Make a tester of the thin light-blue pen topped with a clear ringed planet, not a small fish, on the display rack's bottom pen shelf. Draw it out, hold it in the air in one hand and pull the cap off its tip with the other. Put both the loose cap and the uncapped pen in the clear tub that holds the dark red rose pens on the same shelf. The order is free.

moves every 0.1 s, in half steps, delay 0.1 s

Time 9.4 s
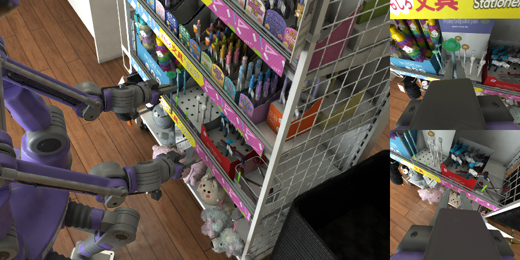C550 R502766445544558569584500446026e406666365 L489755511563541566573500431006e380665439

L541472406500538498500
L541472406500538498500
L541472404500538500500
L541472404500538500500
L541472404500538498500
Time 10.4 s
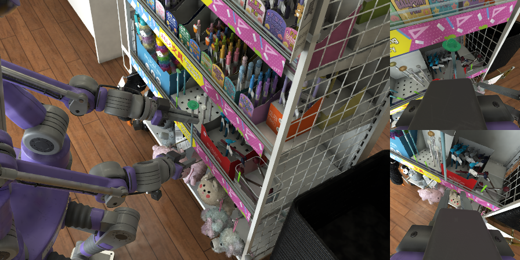C550 R502766445544558569584500446026e406666365 L508740460590541514515500401006e357671452

L514488463498514498500
L507496482
L502498494500502500500
L500500498
hold
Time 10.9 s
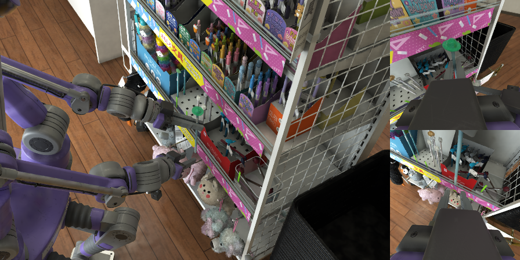C550 R502766445544558569584500446026e405666365 L511738454591541505506500400006e359670454

hold
R504500506502500500500
R509500514
R515500527
R520500535
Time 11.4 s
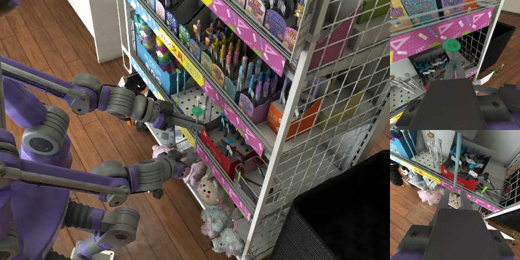C550 R503766447544557569584500446026e407667366 L511738453591541506506500400006e359671454

R522500537
R518500531
R513500523
R507500512
hold
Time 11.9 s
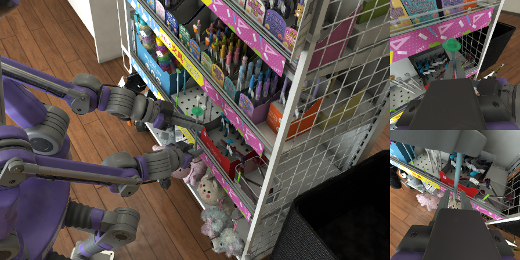C550 R508766455544557569584500446026e412669369 L511738454591541506506500400006e359671454

hold
R500500500500500500474
hold
hold
hold
hold
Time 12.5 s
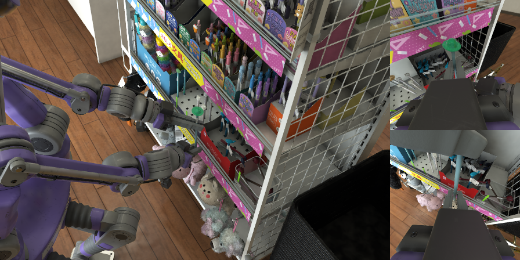C550 R508766456544557569584500446007e413669370 L511738453591541505506500400006e359671454

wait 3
R500502500
R500508500
R500520500
R502532500
R504546500
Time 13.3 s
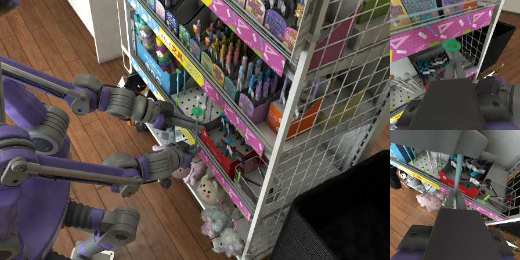C550 R508767456544557570584500446006e414669370 L511739454591541506506500400006e360670454

R504546500
R502536500
R500522500
R500510500
R500504498
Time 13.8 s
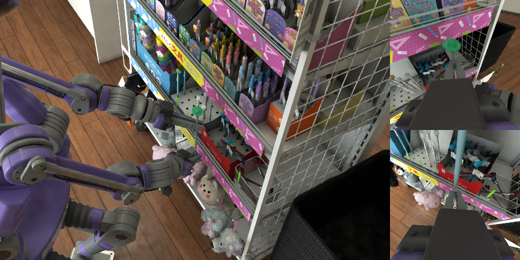C550 R509777456544557569584500446006e421673374 L511738454591541506506500400006e359671454

hold
R500500500
R502500500
R510500497498502500500
R521500487496504502500
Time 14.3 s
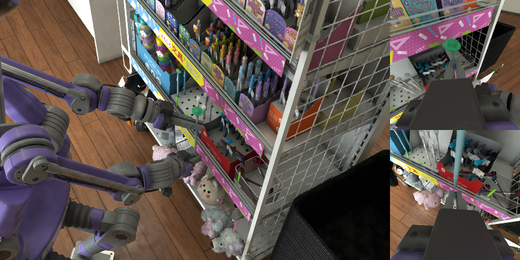C550 R509777455544557569584500446006e421673374 L511738454591541506506500400006e359671454

R539500476490506503500
R558500467486508505500
R570500461482512507500
R576498458482514509500
R580494460479514511500
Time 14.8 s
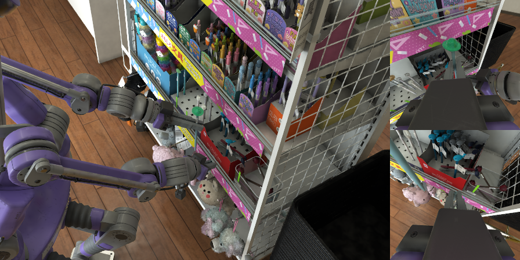C550 R523777447546567558580498440006e423674374 L511738454591541506506500400006e359671454

R580492464477514511500
R574488470479514511500
R565488477481514511500
R547490484488510509500
R529494489492506506500
